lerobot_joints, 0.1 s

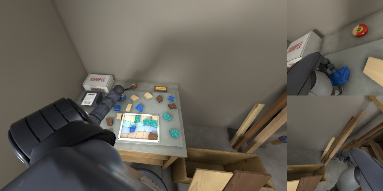R joints 52 73 -25 118 -109 90 -146, 487 -363 438, 0 0 -100, 100 0 0, 96, tips 15 -12 123, 21 106 124, 4 106 125, -13 107 122, -28 104 102. L joints -5 28 14 88 0 -67 53, 429 552 32, 0 -1 -100, -48 -87 0, 18, tips 15 -23 124, 15 -68 125, 6 -44 70, -10 -40 62, -21 -39 55. Torso joints 829. Head 40 50. Camera 109 50 736, 49 41 -77, 64 -77 0
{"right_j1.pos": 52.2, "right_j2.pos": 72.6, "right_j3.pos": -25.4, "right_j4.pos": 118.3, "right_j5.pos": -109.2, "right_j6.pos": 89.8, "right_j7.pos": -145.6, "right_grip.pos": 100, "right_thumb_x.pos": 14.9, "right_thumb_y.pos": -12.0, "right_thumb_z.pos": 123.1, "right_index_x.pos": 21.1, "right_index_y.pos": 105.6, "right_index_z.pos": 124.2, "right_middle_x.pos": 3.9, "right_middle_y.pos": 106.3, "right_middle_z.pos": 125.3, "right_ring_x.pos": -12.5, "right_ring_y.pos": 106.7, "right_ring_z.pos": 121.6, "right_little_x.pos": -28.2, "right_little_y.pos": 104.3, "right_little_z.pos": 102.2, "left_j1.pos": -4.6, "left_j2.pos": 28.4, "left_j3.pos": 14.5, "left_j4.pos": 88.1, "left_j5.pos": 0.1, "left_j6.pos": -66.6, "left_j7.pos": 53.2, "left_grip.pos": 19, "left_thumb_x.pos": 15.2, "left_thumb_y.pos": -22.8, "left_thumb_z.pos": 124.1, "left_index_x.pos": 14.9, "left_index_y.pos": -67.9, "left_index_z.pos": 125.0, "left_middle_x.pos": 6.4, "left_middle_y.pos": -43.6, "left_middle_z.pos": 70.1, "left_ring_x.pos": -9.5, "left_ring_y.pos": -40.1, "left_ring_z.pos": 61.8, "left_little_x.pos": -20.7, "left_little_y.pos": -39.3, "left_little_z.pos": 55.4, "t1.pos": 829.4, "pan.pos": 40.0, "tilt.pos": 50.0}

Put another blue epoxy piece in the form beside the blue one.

{"right_j1.pos": 52.1, "right_j2.pos": 72.7, "right_j3.pos": -25.4, "right_j4.pos": 118.3, "right_j5.pos": -109.1, "right_j6.pos": 89.8, "right_j7.pos": -145.6, "right_grip.pos": 100, "right_thumb_x.pos": 14.9, "right_thumb_y.pos": -12.0, "right_thumb_z.pos": 123.1, "right_index_x.pos": 21.1, "right_index_y.pos": 105.6, "right_index_z.pos": 124.3, "right_middle_x.pos": 3.9, "right_middle_y.pos": 106.3, "right_middle_z.pos": 125.3, "right_ring_x.pos": -12.6, "right_ring_y.pos": 106.7, "right_ring_z.pos": 121.6, "right_little_x.pos": -28.2, "right_little_y.pos": 104.3, "right_little_z.pos": 102.2, "left_j1.pos": -5.6, "left_j2.pos": 29.4, "left_j3.pos": 15.1, "left_j4.pos": 91.5, "left_j5.pos": 1.6, "left_j6.pos": -68.8, "left_j7.pos": 51.8, "left_grip.pos": 3, "left_thumb_x.pos": 17.0, "left_thumb_y.pos": -42.3, "left_thumb_z.pos": 119.3, "left_index_x.pos": 17.8, "left_index_y.pos": -49.0, "left_index_z.pos": 119.2, "left_middle_x.pos": 6.4, "left_middle_y.pos": -43.6, "left_middle_z.pos": 67.1, "left_ring_x.pos": -9.5, "left_ring_y.pos": -40.0, "left_ring_z.pos": 58.8, "left_little_x.pos": -20.7, "left_little_y.pos": -39.3, "left_little_z.pos": 53.5, "t1.pos": 829.5, "pan.pos": 40.0, "tilt.pos": 50.0}
